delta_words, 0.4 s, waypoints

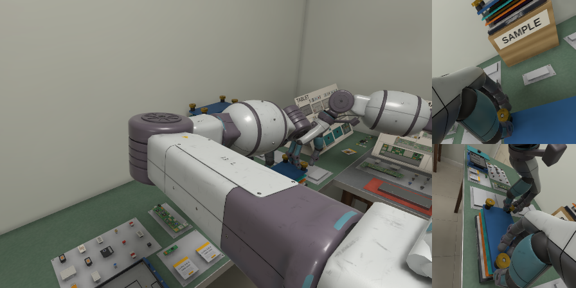R 324 502 852, 0 100 -1, -99 0 -14, 34, tips 21 30 153, 34 86 154, 9 85 154. L 136 507 796, 0 100 0, 84 0 -55, 18, tips 22 -38 152, 34 -76 154, 9 -78 154. Base. Camera 1466, -1 44 90, 100 3 0

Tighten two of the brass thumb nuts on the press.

R right 0t499500500i500501500m500500500 L left 1 up 1 cw 41 close 15t501473491i497514495m500512495 B500500500
